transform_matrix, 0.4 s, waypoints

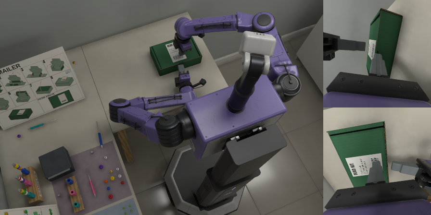R 518 -9 909, 1 0 -100, -100 -2 -1, 0. L 461 18 870, 94 -23 -25, -25 5 -97, 0. Base. Camera -304 433 2321, 37 -15 -91, -37 -93 0
right matrix: 0.023 -1.000 0.011 0.518 -1.000 -0.023 -0.002 -0.009 0.002 -0.011 -1.000 0.909; gripper: 0.000
left matrix: -0.238 -0.248 0.939 0.461 -0.971 0.052 -0.232 0.018 0.009 -0.967 -0.253 0.870; gripper: 0.000
base: 0.000 0.000 0.000

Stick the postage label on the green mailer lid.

right matrix: 0.024 -1.000 0.015 0.505 -1.000 -0.024 -0.004 -0.113 0.004 -0.015 -1.000 0.978; gripper: 0.052
left matrix: -0.229 -0.534 0.814 0.482 -0.969 0.049 -0.241 0.100 0.089 -0.844 -0.529 0.956; gripper: 0.052
base: 0.000 0.000 -0.001
